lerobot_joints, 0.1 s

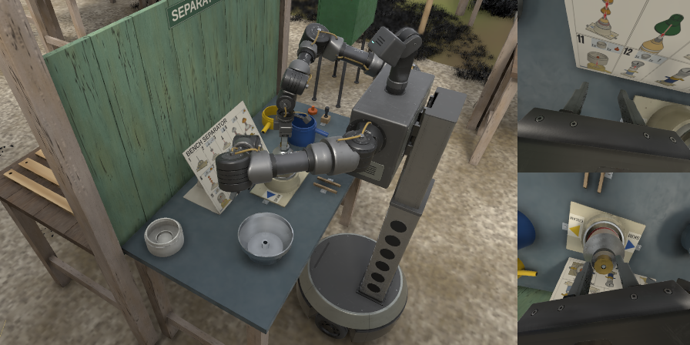R joints 109 -13 -100 97 -73 16 171, 401 88 217, 0 0 -100, -50 87 0, 43. L joints 94 50 -115 123 -63 -29 -20, 483 319 93, 34 1 -94, 2 -100 0, 54. Torso joints 718. Base. Camera -134 1179 1194, 37 -62 -69, -86 -52 0
{"right_j1.pos": 108.9, "right_j2.pos": -13.0, "right_j3.pos": -100.2, "right_j4.pos": 97.1, "right_j5.pos": -73.2, "right_j6.pos": 16.4, "right_j7.pos": 170.8, "right_grip.pos": 39, "left_j1.pos": 94.1, "left_j2.pos": 49.9, "left_j3.pos": -115.3, "left_j4.pos": 123.5, "left_j5.pos": -63.0, "left_j6.pos": -28.7, "left_j7.pos": -20.2, "left_grip.pos": 49, "t1.pos": 718.2, "forward.pos": 0.0, "left.pos": 0.0, "turn_left.pos": 0.0}

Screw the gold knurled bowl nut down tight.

{"right_j1.pos": 110.1, "right_j2.pos": -13.2, "right_j3.pos": -101.5, "right_j4.pos": 97.3, "right_j5.pos": -71.3, "right_j6.pos": 17.3, "right_j7.pos": 153.3, "right_grip.pos": 39, "left_j1.pos": 94.1, "left_j2.pos": 49.9, "left_j3.pos": -115.3, "left_j4.pos": 123.5, "left_j5.pos": -63.0, "left_j6.pos": -28.7, "left_j7.pos": -20.2, "left_grip.pos": 49, "t1.pos": 718.2, "forward.pos": 0.0, "left.pos": 0.0, "turn_left.pos": 0.0}
